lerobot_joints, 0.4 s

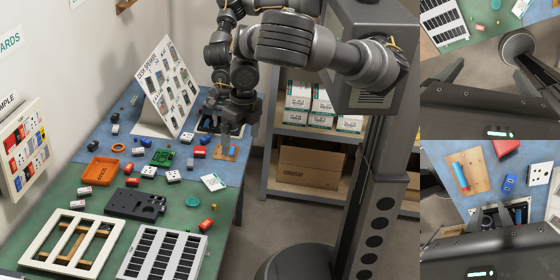R joints 81 30 -116 107 -62 -17 -92, 438 -218 84, 1 0 -100, 97 -22 0, 34. L joints 122 37 -123 135 -64 10 140, 400 255 326, 0 0 -100, -68 -74 0, 110. Torso joints 883. Base. Camera 488 1303 1045, 0 -83 -56, -100 -1 2
{"right_j1.pos": 80.6, "right_j2.pos": 29.7, "right_j3.pos": -116.2, "right_j4.pos": 106.8, "right_j5.pos": -62.0, "right_j6.pos": -16.7, "right_j7.pos": -92.3, "right_grip.pos": 30, "left_j1.pos": 122.5, "left_j2.pos": 36.9, "left_j3.pos": -122.6, "left_j4.pos": 134.6, "left_j5.pos": -63.8, "left_j6.pos": 10.4, "left_j7.pos": 140.0, "left_grip.pos": 100, "t1.pos": 883.1, "forward.pos": 0.0, "left.pos": 0.0, "turn_left.pos": 0.0}

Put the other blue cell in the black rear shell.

{"right_j1.pos": 76.8, "right_j2.pos": 19.5, "right_j3.pos": -115.1, "right_j4.pos": 108.8, "right_j5.pos": -65.2, "right_j6.pos": -21.2, "right_j7.pos": -79.3, "right_grip.pos": 30, "left_j1.pos": 122.5, "left_j2.pos": 36.8, "left_j3.pos": -122.6, "left_j4.pos": 134.6, "left_j5.pos": -63.8, "left_j6.pos": 10.4, "left_j7.pos": 140.1, "left_grip.pos": 100, "t1.pos": 883.1, "forward.pos": 0.0, "left.pos": 0.0, "turn_left.pos": 0.0}
